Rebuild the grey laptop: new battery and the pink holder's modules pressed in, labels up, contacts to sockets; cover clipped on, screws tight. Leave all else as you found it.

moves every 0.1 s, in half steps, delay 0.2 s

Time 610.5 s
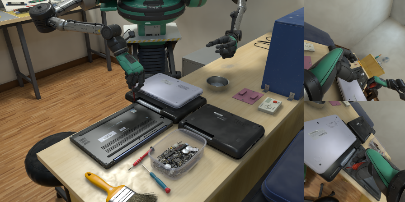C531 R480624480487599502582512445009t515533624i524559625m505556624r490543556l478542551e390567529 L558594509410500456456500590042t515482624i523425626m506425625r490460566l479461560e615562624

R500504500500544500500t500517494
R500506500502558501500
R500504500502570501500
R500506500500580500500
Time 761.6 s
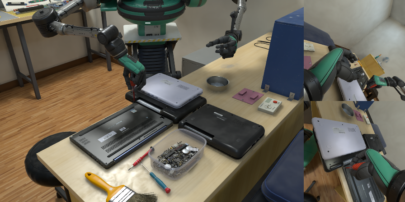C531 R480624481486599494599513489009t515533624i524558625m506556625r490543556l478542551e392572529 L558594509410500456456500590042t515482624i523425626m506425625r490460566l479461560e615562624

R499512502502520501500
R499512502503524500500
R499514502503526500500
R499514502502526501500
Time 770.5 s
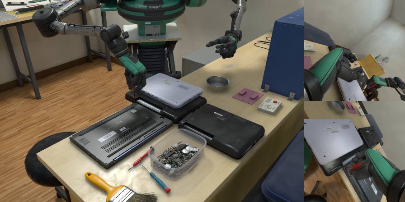C531 R480624481484599498594514469009t515533624i524557625m506556624r490543556l478542551e392572529 L558594509410500456456500590042t515482624i523425626m506425625r490460566l479461560e615562624

hold
hold
R499512502502510501500
R497512500502520501500
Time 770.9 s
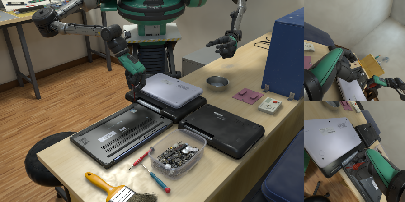C531 R480624481484599499592514462009t515533624i524557625m506556624r490543556l478542551e392572529 L558594509410500456456500590042t515482624i523425626m506425625r490460566l479461560e615562624

R497512500502526501500
R497512500500526500500
R497512500500526500500
R497512500503524500500
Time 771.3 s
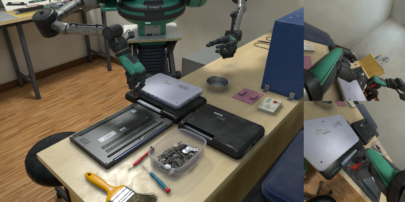C531 R480624481484599501585515450009t515533624i524558625m506556624r490543556l478542551e392572529 L558594509410500456456500590042t515482624i523425626m506425625r490460566l479461560e615562624

R497512500503516500500
hold
hold
R499502502t505520493i497489496m500495498
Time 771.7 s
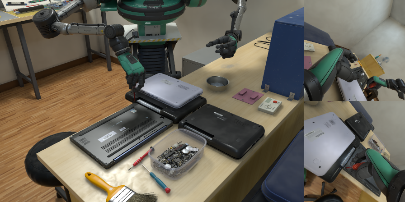C531 R480624480485599504578514439009t515533624i524558625m506556624r490543556l478542551e392573530 L558594509410500456456500590042t515482624i523425626m506425625r490460566l479461560e615562624

R499492502
R499486502t504518494i497489496
R500482500i497489496m500496498
R500488500
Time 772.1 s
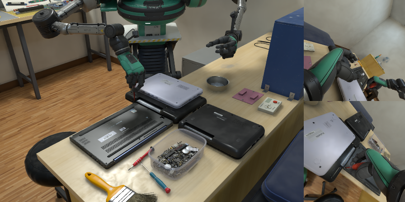C531 R480623481484599504578515439009t517533624i524558625m506556625r490543556l478542551e392573529 L558595508410500456456500590042t515482624i523425626m506425625r490460566l479461560e615562624

Rt503517494i498490496
hold
hold
R500500500500458503500
R503500500499418504500
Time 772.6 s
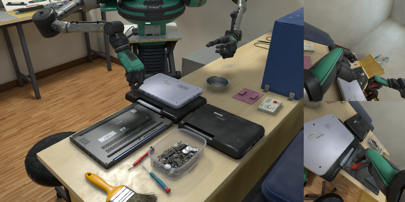C531 R480621481485599504578515439010t517533624i524559625m506556625r490543556l478542551e392572529 L558594509410500456456500590042t515482624i523425626m506425625r490460566l479461560e615562624

R504500498500400503500t502517495e514488480
R503500500499406502500
R502498501500440500500
R502500501500476500500
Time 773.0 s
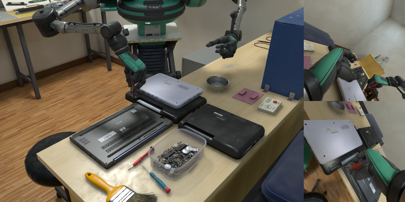C531 R480622480482598496597517480010t517533624i524559625m506556625r490543556l478542551e393571527 L558594509410500456456500590042t515482624i523425626m506425625r490460566l479461560e615562624

hold
hold
R499502502500466500500
R497506503500432500500
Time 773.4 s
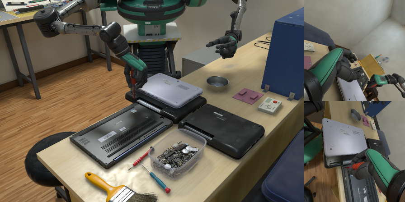C531 R480622480484598491598517507010t517533624i524559625m506556625r490543556l478542551e395571525 L558594508410500456456500590042t515482624i523425626m506425625r490460566l479461560e615562624

R499506504500416500500
R499506504501420498500
R500504503501448498500
R500500500500480500500
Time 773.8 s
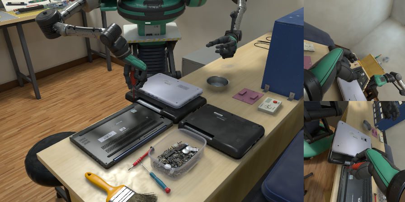C531 R480623481488598485588517544010t517533624i524559625m506556625r490543556l478542551e399572522 L558594508410500456456500590042t515482624i523425626m506425625r490460566l479461560e615562624

hold
Rt501516494
Rt501519493i498489496
R500502503t501520493i498488496m500495498
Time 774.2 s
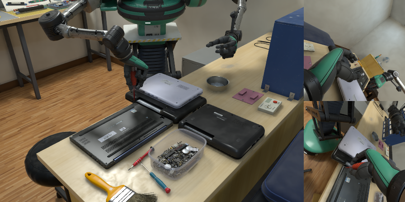C531 R480623481493598483575516563010t517533624i524559625m506556625r490543556l478542551e402572520 L558594508410500456456500590042t515482624i523425626m506425625r490460566l479461560e615562624

Rm500494498
R499504504i497488496
R499506502t502520492m500494497
hold
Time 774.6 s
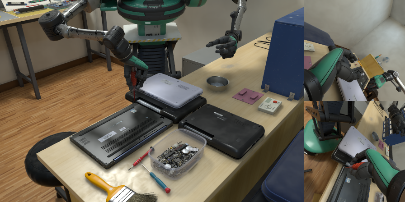C531 R480623481492598483576517563009t516533624i525558625m506556625r490543556l478542551e402572520 L558595508410500456456500590042t515482624i523425626m506425625r490460566l479461560e615562624

hold
hold
R501500498
hold
hold
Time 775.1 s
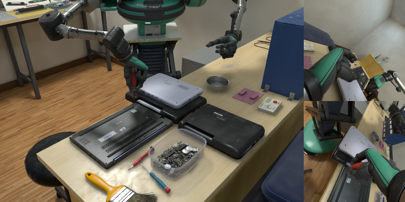C531 R480624481492598483576517563009t516533624i524559625m507556625r490543556l478542551e401573520 L558595509410500456456500590042t515482624i523425626m506425625r490460566l479461560e615562624

hold
R500502500500504500500
R500504500500508500500
R500506500500510500500
R500508500500512500500
